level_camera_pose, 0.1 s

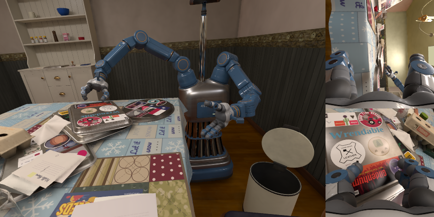R -378 227 779, -6 58 -81, -95 -27 -13, 66, tips 0 -45 116, 15 43 117, -15 44 117. L 166 288 559, -91 0 -42, 0 -100 0, 115, tips 0 72 116, 15 -71 118, -15 -71 118. Camera 1092, -2 38 93, 100 6 0
R406557445494558419405473487066t500500500i500500500m500500500 L541572390409500458500400500115t500500500i500500500m500500500

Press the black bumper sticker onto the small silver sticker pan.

R405557444495558419405473486066t500501500m499499500 Lt500500501
